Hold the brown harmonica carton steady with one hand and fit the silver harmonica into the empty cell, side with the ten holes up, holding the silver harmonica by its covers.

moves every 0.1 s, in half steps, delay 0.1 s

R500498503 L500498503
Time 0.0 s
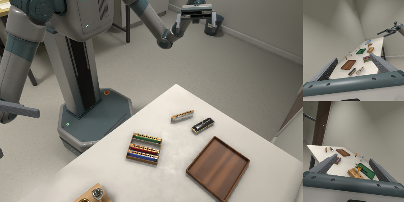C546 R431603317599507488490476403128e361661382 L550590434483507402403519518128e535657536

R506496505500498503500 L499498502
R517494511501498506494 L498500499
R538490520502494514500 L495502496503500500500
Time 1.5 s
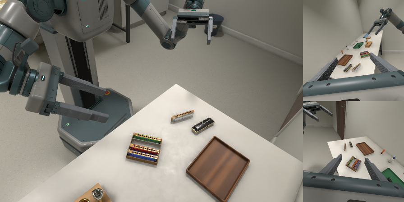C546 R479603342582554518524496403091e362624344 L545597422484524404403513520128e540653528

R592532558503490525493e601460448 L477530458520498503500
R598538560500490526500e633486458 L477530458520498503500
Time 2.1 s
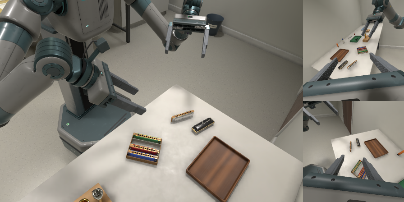C546 R502613355567570524532503405073e390617333 L539605411484539409402507520128e543649518

R614562566485494529494 L478530464519500502500
R612564562485494529500 L478526467519498502500
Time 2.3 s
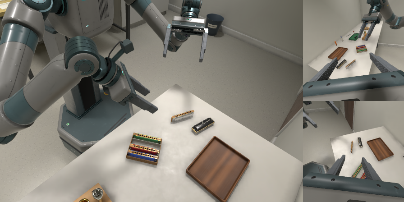C546 R511618361560576524534503406066e404618333 L537607408483544412402505521128e544648514

R610564560482494529494 L480524471516498503500
R609566559482494529500 L483522473514498501500
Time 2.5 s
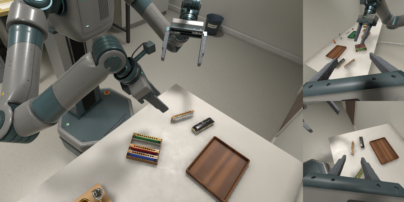C546 R520623365553582522535502406060e418618334 L536610405483548414402503521128e544647511

R609570559482494529496 L485520477512500502500
R600574555486494527500 L488516483509500502500
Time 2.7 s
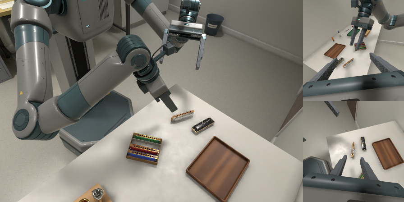C546 R529629370546587519537501407054e431618337 L534612402484552416402502520128e544645508

R586578549490494522500 L490514490507500501500e493500479
R559572535492496517500 L492512494504500501500e493504487
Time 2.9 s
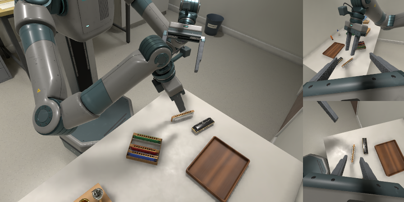C546 R537634374538591516539500408050e443617341 L533613400483554418402501520128e544645506

R534562522 L494508495
R514542508 L496506499
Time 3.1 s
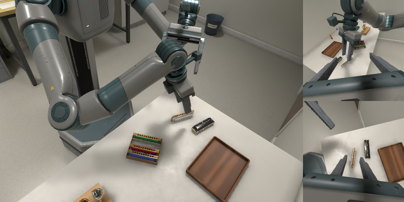C546 R543641377533593515540500408050e450618345 L533614400483555418402500520128e544645505

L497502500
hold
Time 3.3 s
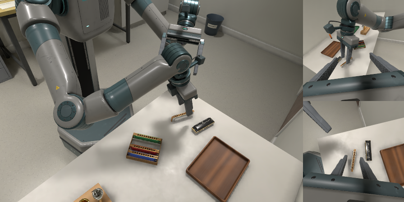C546 R545645378531594514540500408050e451619347 L533615399483556419402500520128e543645505

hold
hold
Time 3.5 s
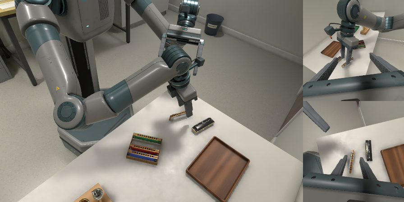C546 R545646378531594514540500408050e451619347 L533615399483556419402500520128e543646505

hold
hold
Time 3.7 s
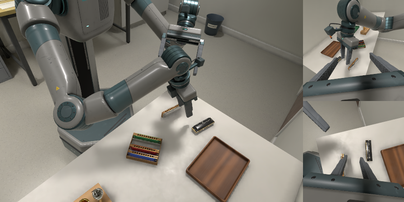C546 R545646378531594514540500408050e451620347 L533615399483556419402500520128e543646505

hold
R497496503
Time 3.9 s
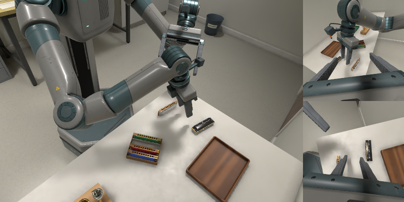C546 R545646378531594514540500408050e451620347 L533615399483556419402500520128e543646505

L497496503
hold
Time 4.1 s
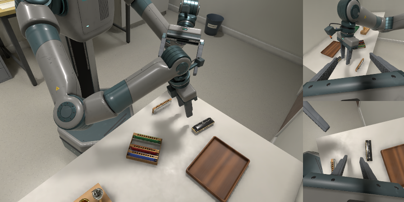C546 R545646378531594514540500408050e451620347 L533615399483556419402500520128e543646505

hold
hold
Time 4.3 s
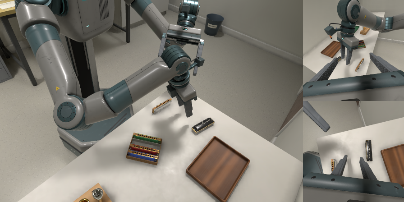C546 R545646379531594514540500408050e451620347 L533615399483556419402500520128e543646505

hold
R493496505500498500500 L501496506
R487494510500494500500 L503492512
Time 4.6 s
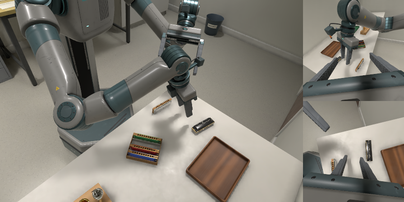C546 R545646379531594514540500408050e451620347 L532615400483556419402500520128e543645505

R473492517500490500500 L507486523
R462490526500486500500 L512480533
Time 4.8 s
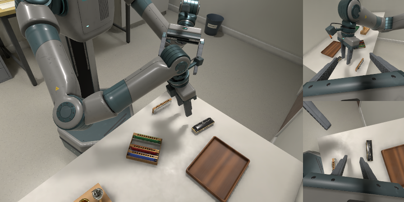C546 R544646379531594514542500409050e451620347 L533615400483556419402500520128e543645505

R446486536500480500500e474490482 L516476541
R432484546500474500497e466484475 L519474543
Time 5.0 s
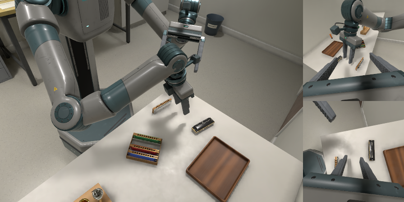C546 R541645381531594515545500411050e449620346 L534613403483555419402500520128e544645506

R423484551500470500500 L515478535
R421490554502470501495 L510482526
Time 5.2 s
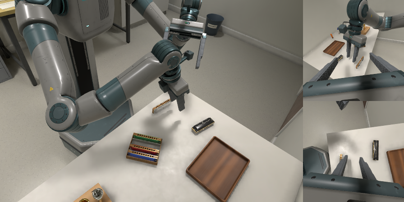C546 R536644385530594517551499414047e447619344 L535611406483556419402500520128e546644509

R434508544502474501500 L506490515503498500500
R452528531502482501497
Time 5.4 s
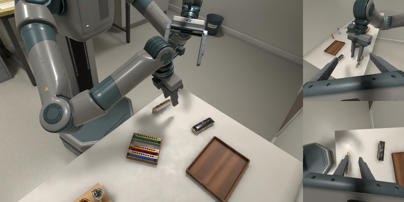C546 R530643389529594519558499419042e444618342 L536610408483556419402500520128e547643510

R472540519
R487542510 L499500502500500500500
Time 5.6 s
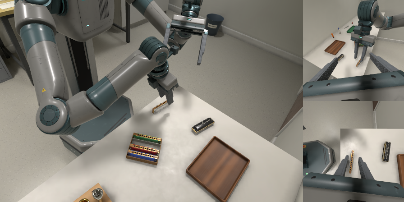C546 R526646391527594521562499422039e441619342 L537610409484556419402500520128e548642510

R493534505
R497526503
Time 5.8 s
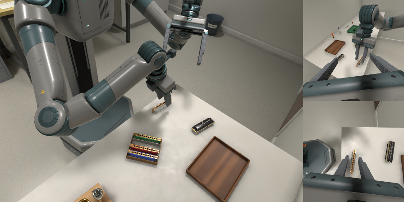C546 R525649392527594521563500422039e439621342 L537610409484556419402500520128e548642510

hold
R499508502500500500497
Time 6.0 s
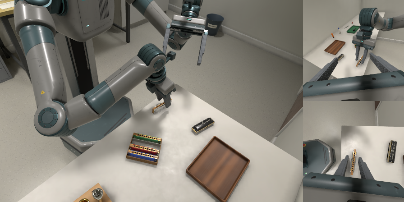C546 R525651392527594522563500422039e438622342 L537610409484556419402500520128e548642511

R499502502500500500497
hold
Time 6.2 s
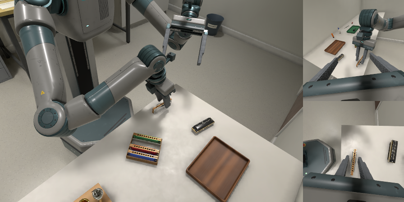C546 R525652392527594522563500422036e438623342 L537610409484556419402500520128e548642511

hold
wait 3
R499498502500500500478
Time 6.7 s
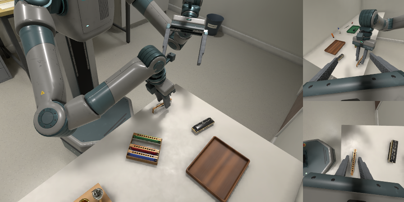C546 R525652392527594522563500422036e438623342 L537610409484556419402500520128e548642511

hold
hold
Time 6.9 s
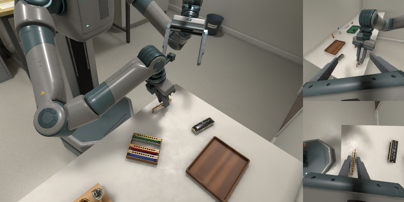C546 R525652392527594522563500422018e438623342 L537610409484556419402500520128e548642511

hold
R499492502
R499482502500500500494
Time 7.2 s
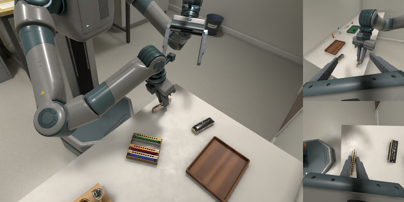C546 R525652392527594522563500422018e438623342 L537610409484556419402500520128e548642511

R498460496500502500500 L495500496
R496438486499506502500 L490506487
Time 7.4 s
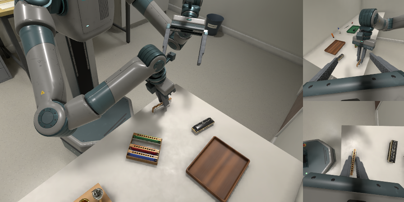C546 R525651392527594522563500422018e438623342 L537610409484556419402500520128e548642511

R488432467499516502500 L481518467
R482444442497530503500e479450468 L469534439e468524457
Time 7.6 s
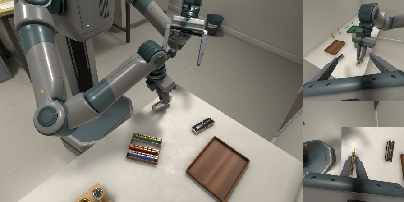C546 R525646391527594521562500421018e439621342 L536611407484556419402500520128e547642510

R474464420499542504500e456450459 L456548414
R471482405499548504500e446456462 L446558395
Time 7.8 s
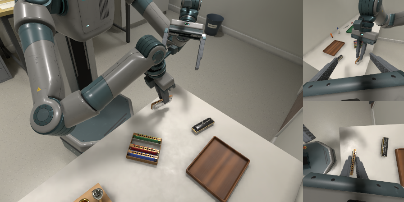C546 R524642386528594518555500416018e438617340 L534614403483556419402500520128e546643508

R469492401499550504500 L443562385
R468496400499550504500 L442566381
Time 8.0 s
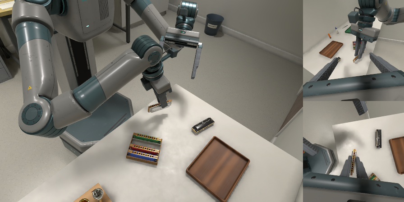C546 R521641378529595515543501410018e434613336 L530618394483556419402500520128e542646502

R469498401498552506500 L442568381
R468498400498552506500 L440568380498500499500
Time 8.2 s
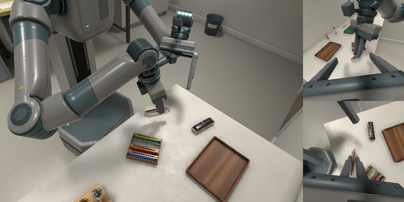C546 R519641370529595511530501405018e429611334 L525624384483557419402500520128e537648497

R468498400498552506500 L440566380e433518431
R466500401496552505500 L440568380e431514429
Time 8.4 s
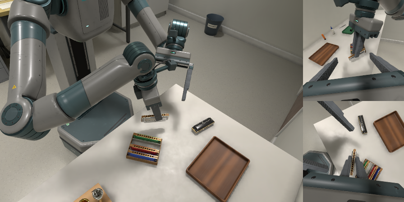C546 R517641362529596506516502401018e425610332 L520629374483556419402500520128e532650491

R468500405496550505500 L442566384e433512433
R470502412496546505500 L447564391e439506438
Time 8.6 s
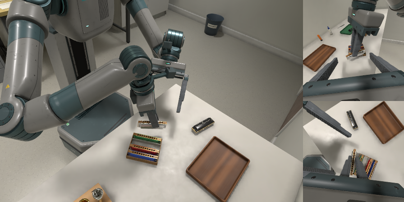C546 R514641354528596502502501400018e421609331 L516635365483556419402500520128e527651486

R478506428497538503500 L457556409e449502449
R483510451497526503500 L470544432
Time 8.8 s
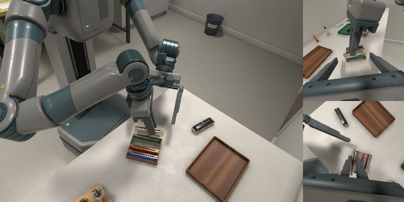C546 R512641347527596498489500401018e418608330 L511640356483556419402500521128e522652480

R490512474499516502500 L483530458
hold
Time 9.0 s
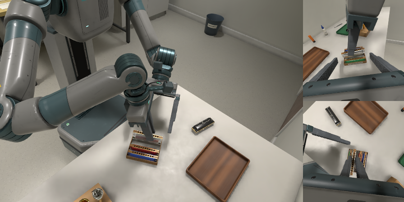C546 R510642343526597495482500402018e416608330 L509644350483556419402500520128e519652477

hold
R499498502
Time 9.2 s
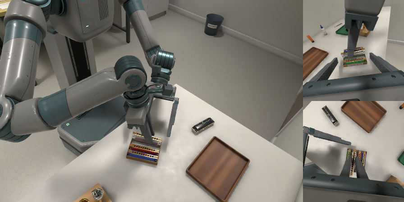C546 R510643342525597495480500402018e416608330 L509645348483556419402500520128e517652476

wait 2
L498504499
L497514497
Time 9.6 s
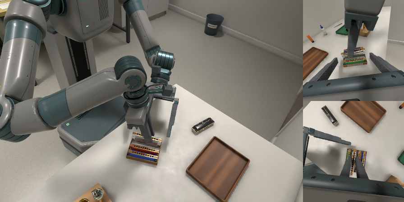C546 R510643342525597495480500402018e415608330 L508645348483556419402500520128e517652476

L495530493
L495542491
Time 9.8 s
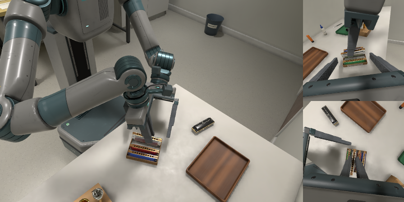C546 R510643342525597495480500402018e415608330 L508646348483556419402500520128e517652476

L495542493
L497534497
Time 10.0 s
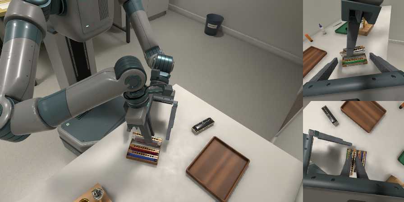C546 R510643342525597495480500402018e415608330 L508649347483556419402500520128e516653476

L499520502
hold
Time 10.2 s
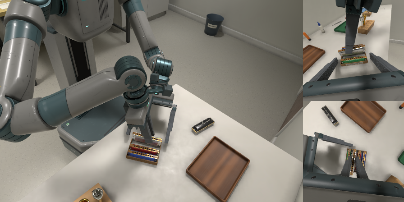C546 R510643342525597495480500402018e415608330 L508652346483556419402500520128e515654477

L499502502
L499498502499500502475
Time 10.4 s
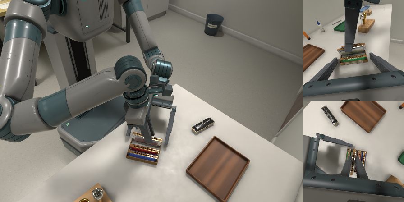C546 R510643342525597495480500402018e415608330 L508654347483556419402500520128e515654477

L499498502
hold
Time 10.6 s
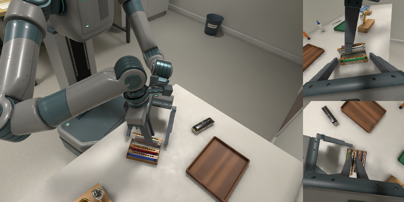C546 R510643342525597495480500402018e415608330 L508654346483556419402500520128e515654477

hold
hold
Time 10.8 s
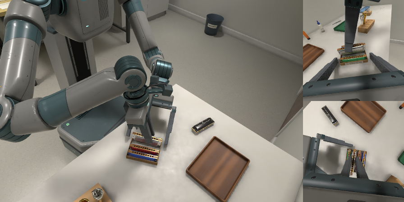C546 R510643342525597495480500402018e415608330 L507654346483556419402500520128e514654477

hold
hold
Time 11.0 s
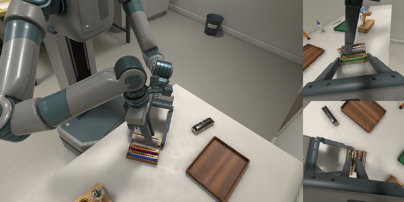C546 R510643342525597495480500402018e415608330 L508654346483556419402500520107e514654477

hold
R497506500 L500498503500500500496
R496514499
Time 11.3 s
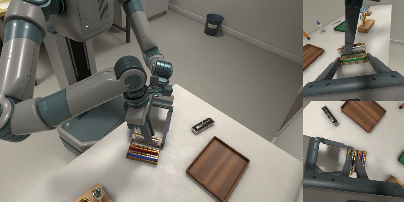C546 R510643342525597495480500402018e415608330 L508654346483556419402500520106e514654477

R496520499
R497518500
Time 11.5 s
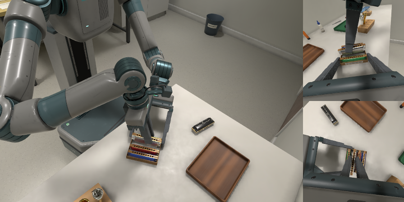C546 R510645342525597495480500402018e415609330 L508654346483556419402500520106e514654477

R499514502
R502512501
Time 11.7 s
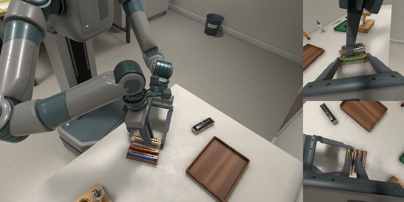C546 R510646341525597495480500402018e414610330 L508654346483556419402500520106e514654477

R502510501501500498500
R502508501500500497500
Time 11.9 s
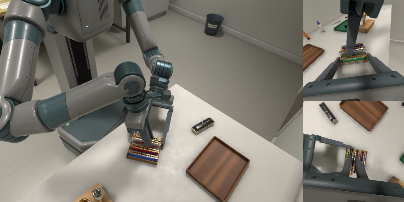C546 R510648341525597495480500402018e414610330 L508654346483556419402500520106e515654477

R500506503499500494500
R497504503498500490500
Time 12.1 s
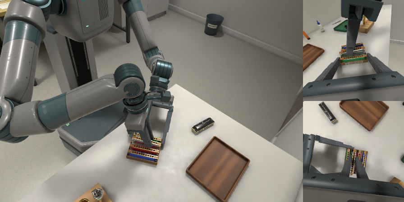C546 R510648341526596495480500402018e414611330 L508654346483556419402500520106e515654477

R497502503499500489500
R497502503499500489500
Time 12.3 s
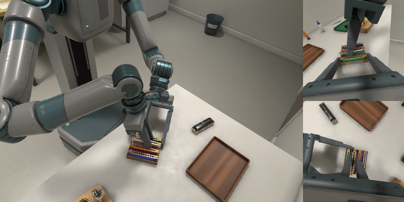C546 R510649341529596494480500402018e412611330 L508654346483556419402500520106e515654477

R497500503
R497498503498500496500
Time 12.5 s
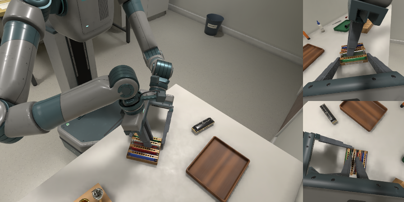C546 R510649341532595494480501402018e410612330 L508654346483556419402500520106e515654477

hold
hold
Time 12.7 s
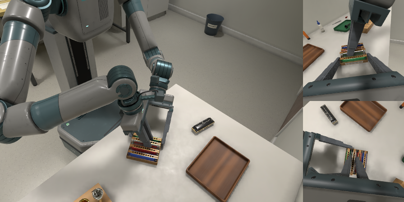C546 R510649341533594494480501402018e409612330 L508654346483556419402500520106e515654477

hold
R499498502500500500510
R499498502500500500506
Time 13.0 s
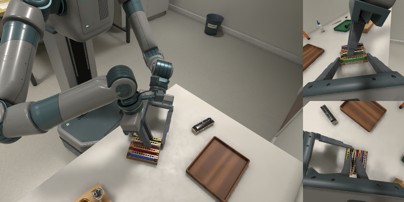C546 R510649341533594494480500402018e408612330 L508654346483556419402500520106e515654477

hold
hold
